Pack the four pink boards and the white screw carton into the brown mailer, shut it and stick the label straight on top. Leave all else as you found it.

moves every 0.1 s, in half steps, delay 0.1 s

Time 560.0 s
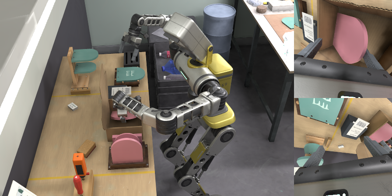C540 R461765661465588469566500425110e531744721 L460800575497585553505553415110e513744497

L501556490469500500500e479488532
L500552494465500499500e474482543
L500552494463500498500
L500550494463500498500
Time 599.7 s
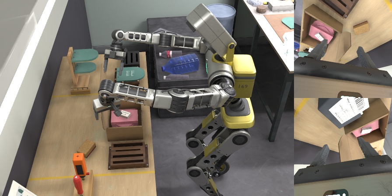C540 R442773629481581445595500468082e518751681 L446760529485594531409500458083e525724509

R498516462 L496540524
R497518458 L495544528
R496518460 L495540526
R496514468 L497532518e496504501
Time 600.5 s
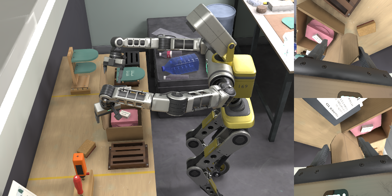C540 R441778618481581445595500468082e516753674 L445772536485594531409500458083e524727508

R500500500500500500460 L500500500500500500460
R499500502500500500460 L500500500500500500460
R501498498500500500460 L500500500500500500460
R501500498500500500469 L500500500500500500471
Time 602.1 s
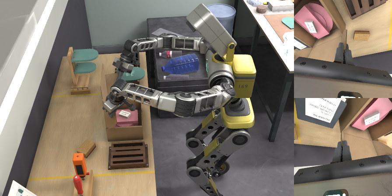C540 R449778613455580461566501424002e519756685 L450772541471594520443499418002e533721501

R511502482501540498500 L508500515499460496500e501494504
R511502480501540498500 L508500515499460498500
R510502480501540498500 L508500517501460498500
R508502479501540498500 L506500516501460498500
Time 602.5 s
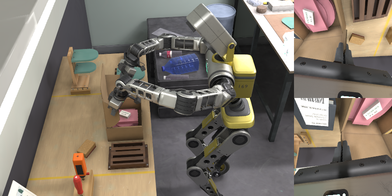C540 R451778609445580476541500409002e517754679 L452772544466594510469500405002e533719502

R506502479501540498500 L504500518501460496500
R504502478501540498500 L504500518501460498500e486494521
R503502482501532498500 L502502515501466498500e487498517
R502502486500524500500 L503502511500476500500
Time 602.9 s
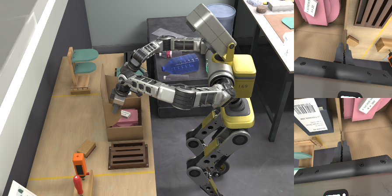C540 R453778604441580493512500401002e515752670 L453772548465594501498500400002e530717506

R506506493498514506500 L509506506500488506500
R511512499498504514500 L516510502498496514500
R516518502500500523500 L522516502498498522500e524512465
R518522501499500529500e505520528 L527520501499500529500e526524455
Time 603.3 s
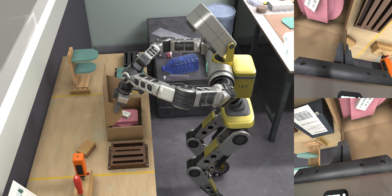C540 R454779603434575497505500400002e516755671 L455773549457590497506500400002e534718502

R518526501500502531500e507522527 L527524499498500531500e526526457
R518528501500500531500e507526520 L527526501498500531500e522530463
R516530502499500533500e508530517 L525530500498500531500e517538467
R514530502499500533500 L523530500498500531500
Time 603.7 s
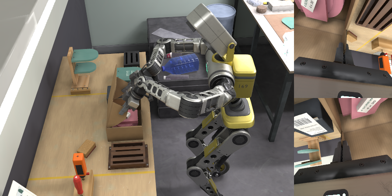C540 R458784603419559496505500400002e517759675 L460777549438578496506500400002e538722496

R512530501500500531500 L521532499498502531500
R512530503500498529500 L519532499497504528500e508542479
R510526503502496525500 L517528498496504522500e505546483
R506520502502498517500 L513522499498502516500
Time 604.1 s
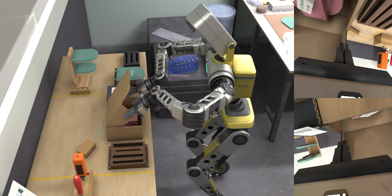C540 R461791604406533494507500400002e519768679 L465783549418557496504499400002e541734489

R504510501502498507500
R502504501500500500500
hold
hold
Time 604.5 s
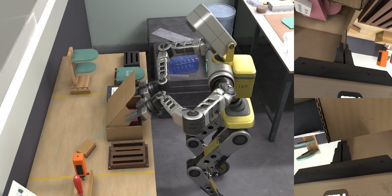C540 R461792604404527493508501400002e520769679 L466785549415552496504498400002e541736488

R502502501501500498500 L502504501501500496513
hold
hold
hold
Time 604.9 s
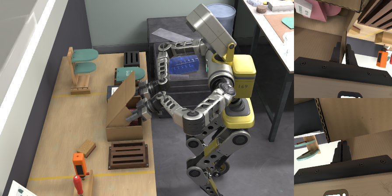C540 R461792604404527493508501400002e520769679 L466786550415553496504499400015e541736488

L500498500
L510488501500500492500
L523478500500500484500
L539464500500500475500
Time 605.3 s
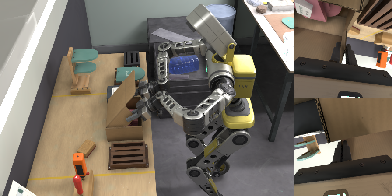C540 R461792604404527493508501400002e520769679 L468784550418556496504499400015e542734488

L548456498498502468500
L538458483493510471500
L522466463487518480500
L509472451483526487500
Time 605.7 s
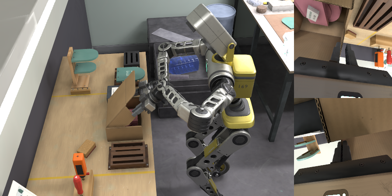C540 R461792604404527493508502400002e520769679 L475776548429570497500496400015e547731486

L502476447480530490500
L497478448479530492500
L495476451479530494539
L491474463479530494500
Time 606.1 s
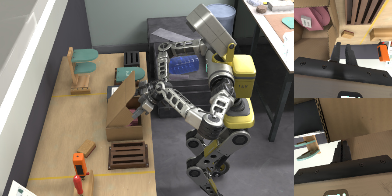C540 R461792604404527493508501400002e520769679 L477770536435576502476482404015e559736479

L491472473479530492500
L487472486477530492500e494478507
L485470496477530494500e486468513
L482468506479528494500
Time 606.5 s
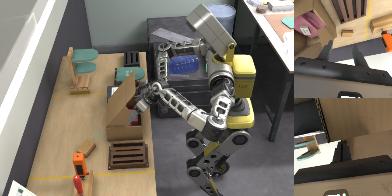C540 R461792604404527493508502400002e520769679 L474764531440580504455470416054e558732481

L481468509479528492500
L478466511479530492500
L478466513481530495500
L480468513481530495500
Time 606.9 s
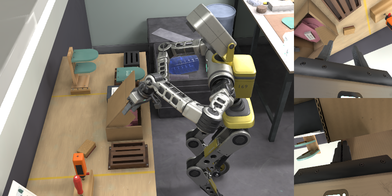C540 R461792604404527493508502400002e520769679 L470757533445584504436461433054e552725485

L481468516479530492500
L482470522479528492500
L482472528479528494500
L483474539479530494500
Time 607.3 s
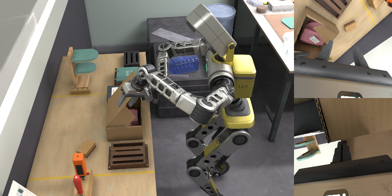C540 R461792604404527493508502400002e520769679 L466750537451587502422457455054e546719492

L486478552481530493500e467462547
L489486574483528493500
L494492592483524495500
L498500601485520496500
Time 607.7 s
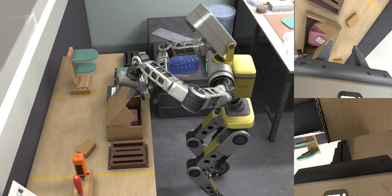C540 R461792604404527493508502400002e520769679 L463746550455589500412456480054e537711504

L501504598488518497500e463474569
L502506577492514498500e475480555
L503504552494508498500
L500502525
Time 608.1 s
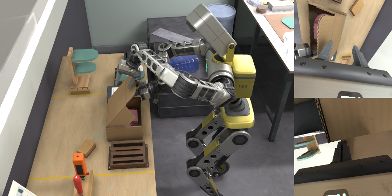C540 R461792604404527493508502400002e520769679 L463747569457590498410457494054e531707516

L500500508500502500500
hold
hold
L511510499
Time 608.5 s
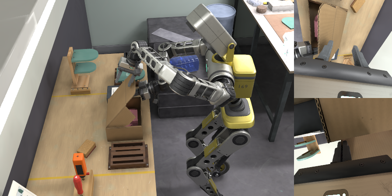C540 R461792604404527493508502400002e520769679 L463747571458591498410458495054e531707516

L523522500
L529534500
L531542502
L522554502
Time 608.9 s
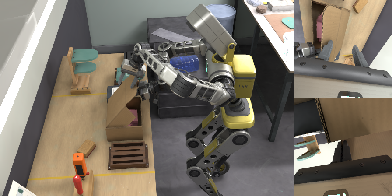C540 R462792604404526493508502400002e520769679 L467751571457590498410457495054e532708514

L510562501e496512491
L496564499
L484560498
L476550498
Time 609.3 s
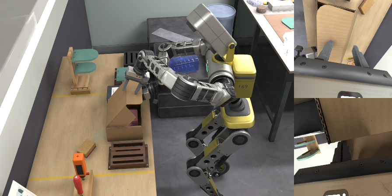C540 R462792604404526493508502400002e520769679 L470763571458591498409458495054e530712511

R500502500501500496515 L476538498
L484524500
hold
R500498500
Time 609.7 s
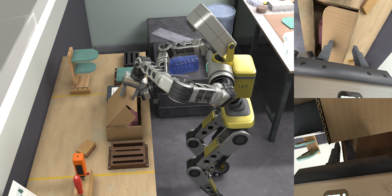C540 R462793604404527493508502400017e520769679 L466769571458591498409458495054e528714512

R502498501 L496504499
R515500500
R531500502
R547500502e502504501
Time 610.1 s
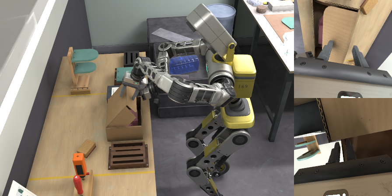C540 R464792604404528493508502400017e520770679 L466769571458591498409458495054e528714512

R553500504e501502502
R543500503e502504501
R528502505e503506503
R513502520e506500516
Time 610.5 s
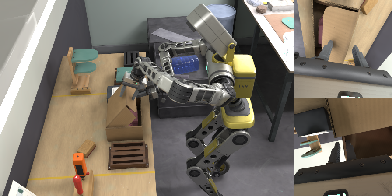C540 R474792605404528493508502400017e520770680 L466769571458591498409458495054e528714512

R502502538498500499507e511494536 L496506499501500498500
R495500550488500499500 L500514500501500490500
R492498552478500496500 L506524500500500484500
R493498542471500494500 L510536501500500484500
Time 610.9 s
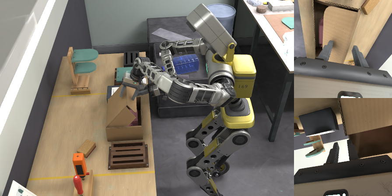C540 R474792613404528491508496400024e525770691 L467770571462593498407462495054e527715512

R495498528465500493500 L516544500501498490500
R495502517462500494500e527508538 L519548499499498504500e502506492
R496506514462500494500 L519548499499500520500e510500486
R497506510463500492500 L519548499498500531500
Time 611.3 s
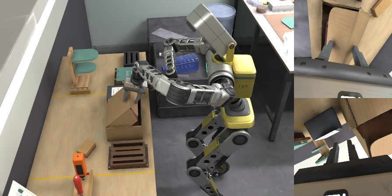C540 R473792619406530484507470405024e531772700 L471779571464593498407464495055e527716511

R496508507463498492500 L519548499498500532500
R496508507465498493500 L515546500498500531500
R497508510464500495500 L515542500499500527525
R498506508462500494500 L518530501501500511500
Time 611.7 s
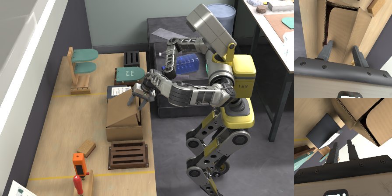C540 R473794621408529475505445417024e537776706 L475788572444582497418443495055e528718509

R498508508463500492500e527510524 L525516500501500496500
R498506508465500493500 L524504502501500490500
R497506510464498495500 L522504502499500487500
R497506510462498494500 L522518502501500482500
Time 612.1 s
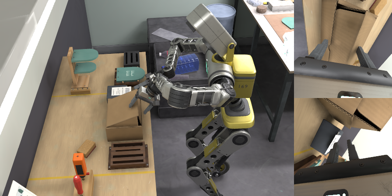C540 R472795622409526467501424435024e543779710 L479791572445583497417445495080e528719509

R497506510463500492500 L522530502502500478500
R498506508465500493500 L522544502501500480500e490510506
R498506508464500495500 L518548501500500484500
R497508510462500494500 L513540499
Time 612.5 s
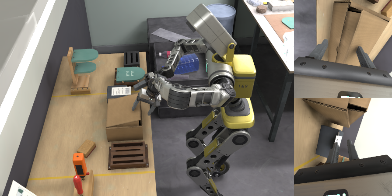C540 R472796624411522461498411455024e548782713 L483796572455589498411455495080e526720509

R498510508463498492500e544544499 L506528500
R498514508465498493500e552558491 L502516501501500498500
R497520510464500495500e554562483 L500506500
R495524509468500496500e549556480
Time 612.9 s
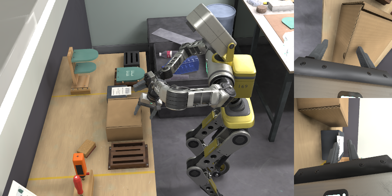C540 R471799626412514455492402484024e559794712 L485803572459591498409459495080e525723510

R496524507474500495500e541548478
R497514503e525530484
R498504501496500499500e510512492
Re501502498
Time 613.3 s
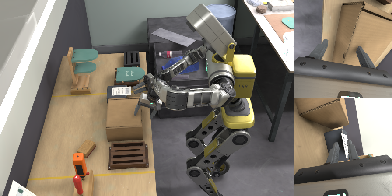C540 R471803627412510453489401499024e565801709 L485803572459591498409459495080e525723510

hold
hold
R488500499
R475500500e490508485
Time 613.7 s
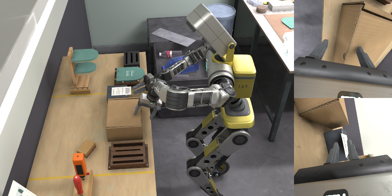C540 R470803627412510453489401499024e565801709 L485803572459591498409459495080e525723510

R469500500e489514478
R471500499e489512480
R482500499e491506487
Re497502495
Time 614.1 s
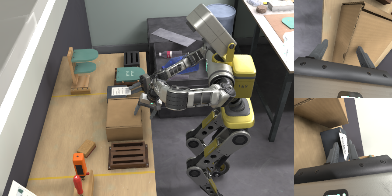C540 R464803627412510453489401499024e562803705 L485803572459591498409459495080e525723510

hold
R501500498500500500476
hold
hold
